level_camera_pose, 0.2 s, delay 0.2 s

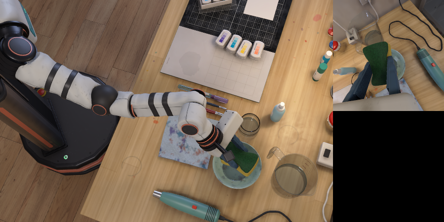R 98 1172 256, 55 75 -38, -56 -1 -83, 41. Camera 1351, -7 94 33, 100 8 0
R525793314555575462444499417041

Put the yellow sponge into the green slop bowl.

R525802314555575462444499417039
